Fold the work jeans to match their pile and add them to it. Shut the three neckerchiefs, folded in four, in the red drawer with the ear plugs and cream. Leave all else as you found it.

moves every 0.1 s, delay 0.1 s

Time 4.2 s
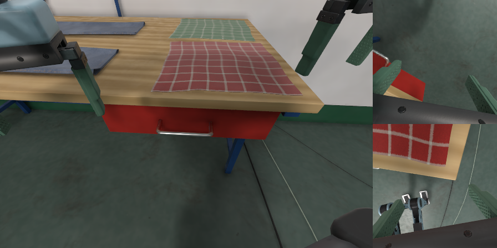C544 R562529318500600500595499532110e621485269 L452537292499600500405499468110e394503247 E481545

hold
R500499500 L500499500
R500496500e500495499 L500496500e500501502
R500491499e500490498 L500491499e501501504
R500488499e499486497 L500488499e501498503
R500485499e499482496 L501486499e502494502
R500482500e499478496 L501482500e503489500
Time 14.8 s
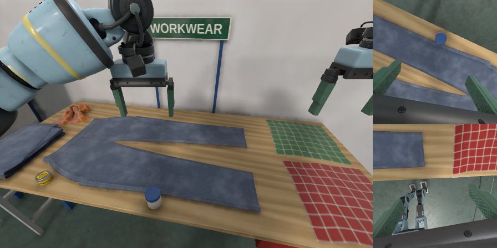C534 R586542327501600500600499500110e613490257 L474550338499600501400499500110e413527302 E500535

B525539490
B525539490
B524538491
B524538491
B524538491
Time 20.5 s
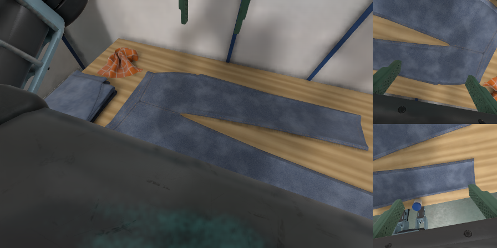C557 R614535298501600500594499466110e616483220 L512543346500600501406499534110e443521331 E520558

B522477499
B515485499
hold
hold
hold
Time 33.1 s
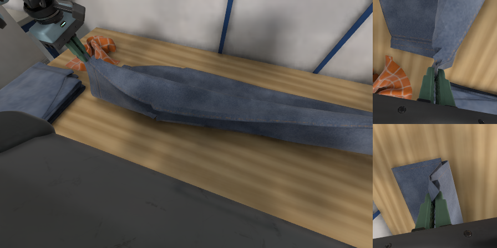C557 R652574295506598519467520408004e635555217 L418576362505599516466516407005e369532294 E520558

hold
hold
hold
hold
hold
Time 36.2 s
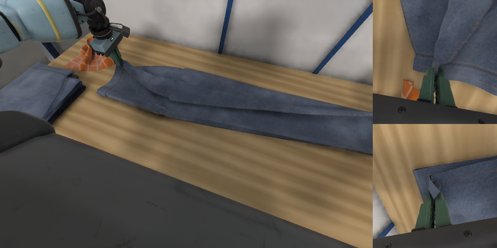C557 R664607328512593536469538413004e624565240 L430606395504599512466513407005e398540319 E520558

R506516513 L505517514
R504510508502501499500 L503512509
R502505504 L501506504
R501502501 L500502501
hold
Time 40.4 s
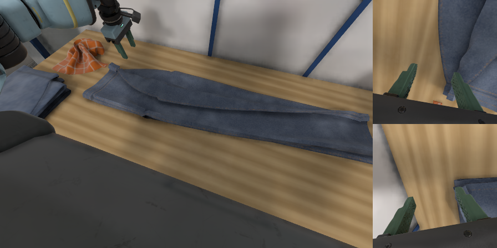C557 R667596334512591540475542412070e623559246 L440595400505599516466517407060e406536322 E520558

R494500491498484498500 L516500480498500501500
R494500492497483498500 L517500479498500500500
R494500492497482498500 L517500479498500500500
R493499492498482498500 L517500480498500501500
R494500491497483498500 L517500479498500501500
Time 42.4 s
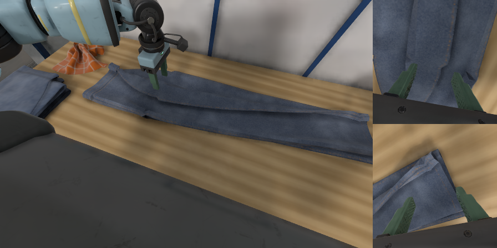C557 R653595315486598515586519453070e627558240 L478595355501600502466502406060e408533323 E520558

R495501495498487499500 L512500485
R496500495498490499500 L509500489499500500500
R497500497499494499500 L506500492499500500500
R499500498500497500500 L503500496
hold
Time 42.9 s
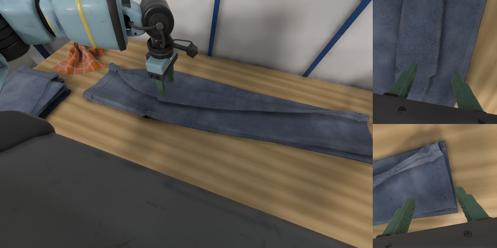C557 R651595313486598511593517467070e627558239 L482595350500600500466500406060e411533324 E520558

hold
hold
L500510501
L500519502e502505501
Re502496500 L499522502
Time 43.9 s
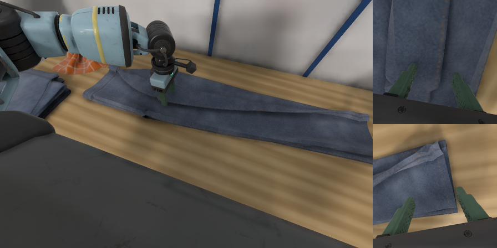C557 R651595313485598511593518467070e627557239 L482611351500600500466500406060e412539324 E520558

L500510501
L500506501
L500503500
hold
hold
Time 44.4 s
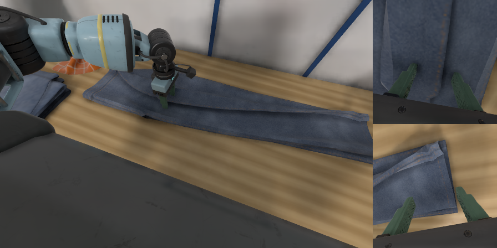C557 R651595313485598511593518467070e627557239 L482614352500600500466500406060e413541324 E520558

hold
L500500502500500500460
L501500505500500500460
L502500506500500500460
L502500505500500500463
L502500505
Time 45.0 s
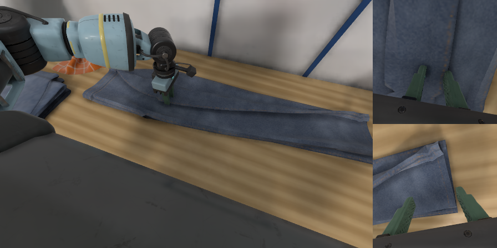C557 R651595313485598511593518467070e627557239 L482614354500600500466500406015e414541325 E520558

L502500505
L501502502
hold
hold
hold
L501495504
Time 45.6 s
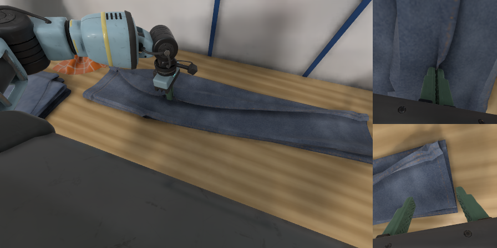C557 R651595313485598511593518467070e627557239 L483614355500600500466500406002e415541325 E520558

L503487508
L505480513501500499500
L506476516502500499500
L507479520502500499500
L509485524503500500500
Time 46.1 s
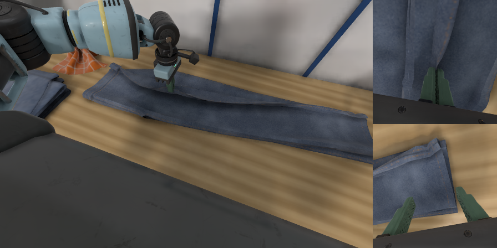C557 R651595313485598511593518467070e627557239 L485605361501600502466502406002e418537326 E520558

L511492527504500499500
L511498529505500498500
L510503530505500498500
L511504530506500498500e519500502
L511508528505500498500e521503502
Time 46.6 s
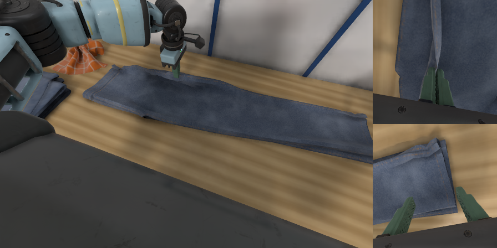C557 R651595313485598511593518467070e627557239 L491603377503600509466509406002e428538327 E520558

L510511527505500499500
L508514522504500499500
L506515517503500499500
L504512512503500499500
L503509507
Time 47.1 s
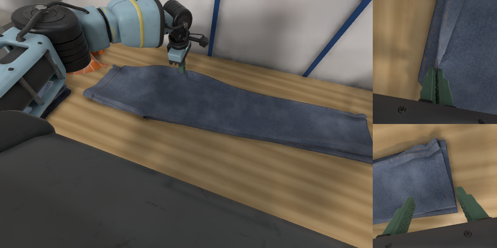C557 R651595313485598511593518467070e627557239 L495609389505599515467516407002e438543328 E520558

L502504504
L501502502501500499500
hold
hold
L500500500
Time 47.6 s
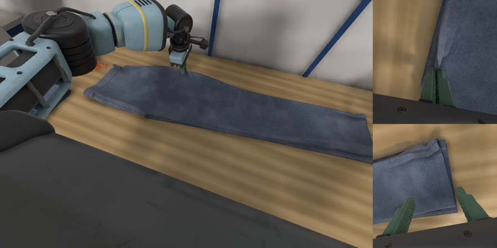C557 R651595313485598511593518467070e627557239 L495611390506598516467517407002e439544328 E520558

L500499500500500500540
R501505502499500499500 L500493504501500500540
R503510504499500498500 L500485509501500500540
R502513504 L494479508500495499540
R502513502499500499500 L487477505499488498536
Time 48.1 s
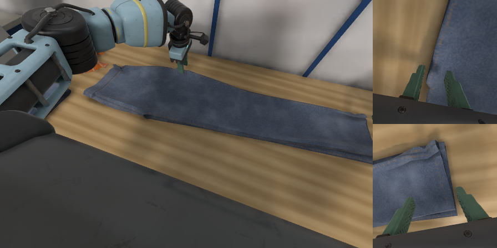C557 R652599314487599510593516467070e626558240 L494605392506598517469518407049e439541328 E520558

R501512502499500498500 L477476503498484498500
R501511502499500498500 L470475502497484498500
R501512501 L464477502497485498500
R501512501499500499500 L461480501497485499500
R500511501499500499500 L462486500497485499500
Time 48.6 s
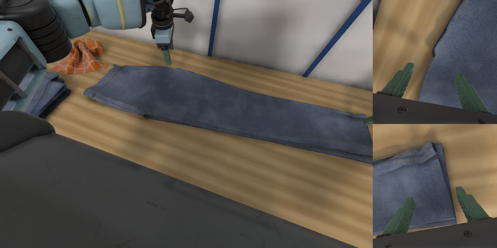C557 R653605315489599508593513467070e625560242 L478593393505599514499514401070e426535327 E520558

R500509501499500499500 L464491501497485498500
R500507501 L468497500496484498500
R500506500 L474500498496483499500
R500506500 L476501497496482499500
R501505500 L475500496496482498500
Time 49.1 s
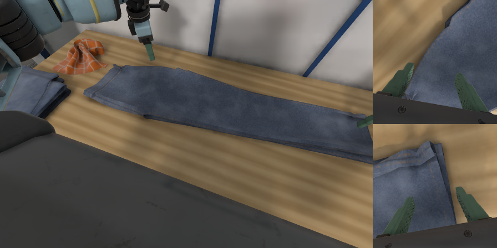C557 R652610315490599507593512466070e624561243 L461590393504599509530508405070e415534325 E520558

R500505500 L472500496496482498500
R500505500 L471501495496483499500
R500505500 L470501493496483499500
R500505500 L469501493496482498500
R500505500 L467501492496482498500e478497491
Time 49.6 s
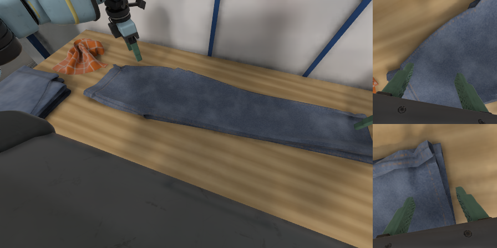C557 R653612315490599507594512467070e624562243 L445591389506600504561500420070e403534321 E520558

R500504500 L466501491496483498500
R500505500 L465501491496482498500
R500505500 L464502491496482499500
R499505500 L463502490496483499500
R500505500 L462502490496483498500
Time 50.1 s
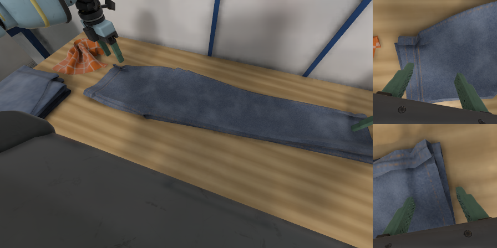C557 R653615315490599507593512466070e623563243 L425591384508600499583493445070e391534314 E520558

R500505500 L466503491496485498500
R500504500 L471503492497487499500
R500503500 L479502494498491500500
R500503500 L485501496498494500500
L492501498499496500500
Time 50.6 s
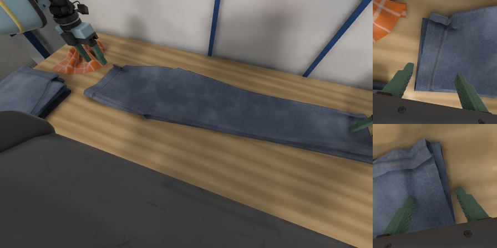C557 R653616315491599507594511466070e623564243 L412593380511599496593488465070e384535309 E520558

hold
hold
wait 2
R498502501501500502465
R496502502502500505500
R495502502502500506500
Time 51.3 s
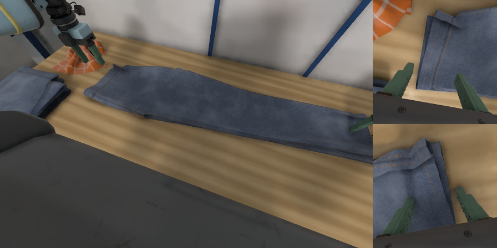C557 R652616316490599508593512466058e623564243 L411593380511599496593488466070e383535309 E520558

R494502502502500505500
R495501502
hold
hold
hold
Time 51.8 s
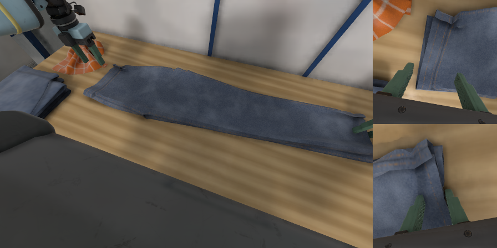C557 R651616316485598510593518467035e623564243 L411593380511599496593488466070e383535309 E520558

R496501502501499503490
R493501503502499505490
R491501503502500506490
R493501503501500505490
R495501502501500503490
R496501502501500501490
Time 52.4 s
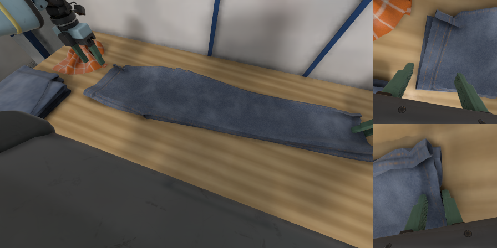C557 R648616317478597512591525468026e622564244 L411593380511599496593488466070e383535309 E520558

hold
R500500500500500501492
R500500500500500501492
hold
hold
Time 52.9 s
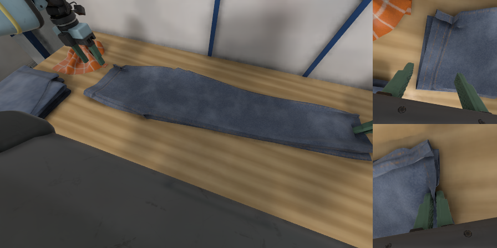C557 R648616317476596512591526468008e622564244 L411593380511599496593488466070e383535309 E520558

hold
R497495500499500498500
R494487501
R490479503500500497495
R486473504500500496500
R484472504500500496500
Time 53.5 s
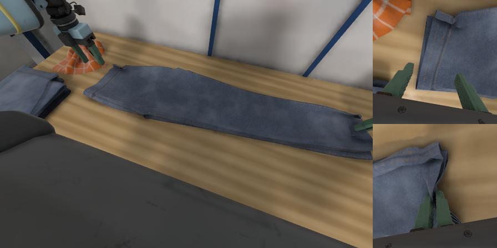C557 R644609318480597512592523468005e624564242 L411593380511599496593488466070e383535309 E520558

R482472505500501497500
R481473505500501497500e502492501
R480476505499500497500e501491503
R482480505499500497500
R484484505500500498500
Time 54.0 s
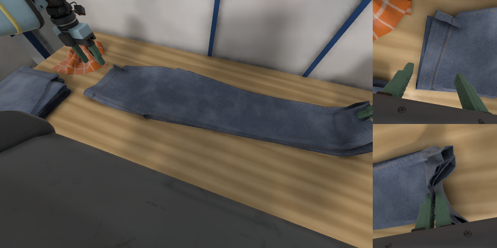C557 R634595321487599511593516467004e624560243 L411593380511599496593488466070e383535309 E520558

R488487504500500498500
R492492502
R496496501
hold
hold
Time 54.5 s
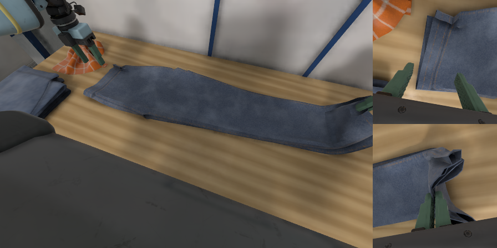C557 R629590322490599511593514467004e624559244 L411593380511599496593488466070e383535309 E520558

hold
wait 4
R493492502
R486483504501500499500
R479474507501500497500e499487507
R474469508501500497500e501477508
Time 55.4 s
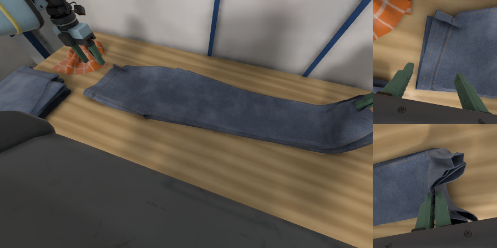C557 R625585324491599512593513467004e623556246 L411593380511599496593488466070e383535309 E520558

R470467509501500497500e499474509
R470469510501500498500e497474510
R468470511502500498500e495473513
R468473510501500497500e493475513
R466473511501500497500e490473515
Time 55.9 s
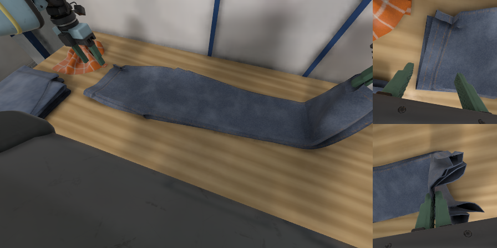C557 R609568329496599515594509466004e621542252 L411593380511599496593488466070e383535309 E520558

R465474511501500498500e488474515
R465475511501500498500e486473515
R464476512501500498500e483477516
R464478512e480483518
R462482513501500499500e478480518
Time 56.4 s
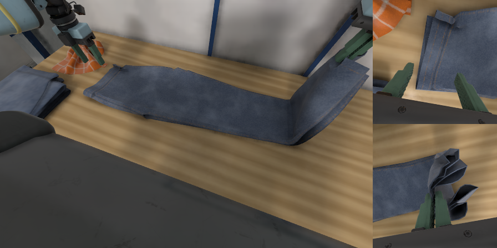C557 R589554336501599516594505466004e612529261 L411593380511599496593488466070e383535309 E520558

R460488514502500498500e477482518
R459497514e476491518
R460508513502500500500e479502517
R462514513504500501500e483507514
R465524512503499501500e485511512 L500500500e501497501
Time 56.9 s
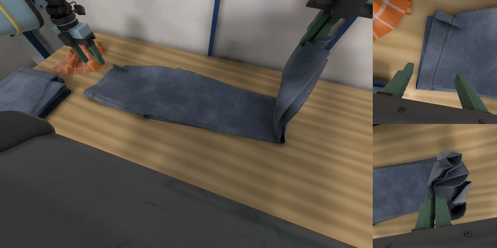C557 R567553343502598519594504466004e601525270 L411592380511599496593488466070e383535308 E520558

R465525512503499501500 Le501494500
R466528511503500501500
R468530510502500501500
R469529511502500501500
R469528511503500501500
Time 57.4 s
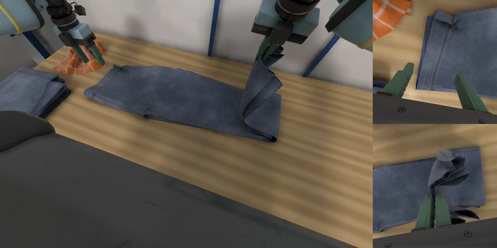C557 R549569350501597524594507467004e591534277 L411593380511599496593488466070e383535309 E520558

R467529511
R468528511502499502500
R468529511
R469530511502500502500
R468531510
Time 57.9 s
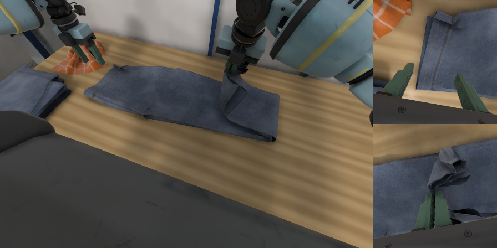C557 R532585356498596527594510468004e578543282 L411593380511599496593488466070e383535309 E520558

R470531510501500502500
R470531511501499502500
R471531510502499502500
R475528508
R480524507501500502500
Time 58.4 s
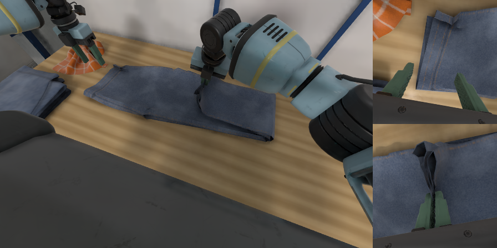C557 R515602361496596528594514468004e562551284 L411593380511599496593488466070e383535309 E520558

R485517506
R490511503501500501500
R495505501
hold
hold
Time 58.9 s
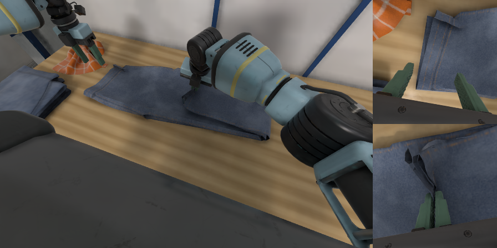C557 R510609363494595529594515468004e556554284 L411593380511599496593488466070e383535309 E520558

hold
R492496503501500503540
R485492505501499505540
R489486502501499503540
R498481497500500500537
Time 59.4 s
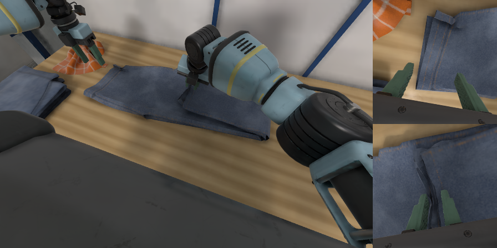C557 R506606364490595530593520469037e554553284 L411593380511599496593488466070e383535309 E520558

R503478495499500499500
R503478494498500499500e507486502
R503478494
R505480493499500499500
R511484489499500499500 L501502500
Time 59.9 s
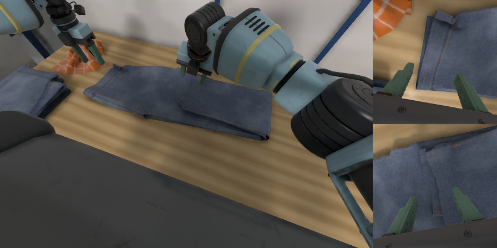C557 R507593361492595529593517469059e559546285 L411593380511599496593488466070e383535309 E520558

R519489484498500499500 L501505500
R528489478497500499500 L501508501
R533487473497500499500 L502509501
R536486471497500498500e544495489 L502510501
R537487471497500498500e542493487 L502510501
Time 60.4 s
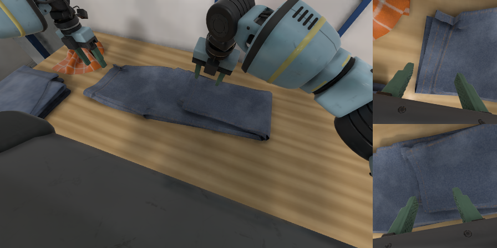C557 R522586349494597525594514468059e579545281 L411597380511599496593488466070e384536309 E520558

R538489471496500498500e540494485 L501511500
R538490472496500499500 L501510500
R538491472496500499500 L501510501
R539493471496500498500 L501510501
R540496472496500498500 L501511500
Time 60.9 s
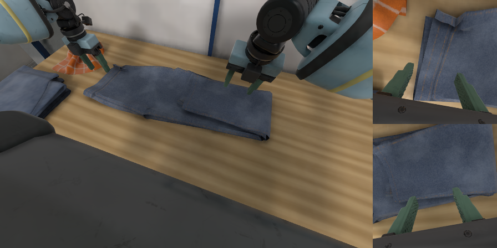C557 R543581333497598519594510467059e600543272 L412603381511599496593488466070e385538310 E520558

R540498473496500498500 L501510500
R541499473495500499500e531497475 L501510500
R541500474495500499500 L500510500
R541500474495500499500 L500511500
R541501475495500500500 L501510500
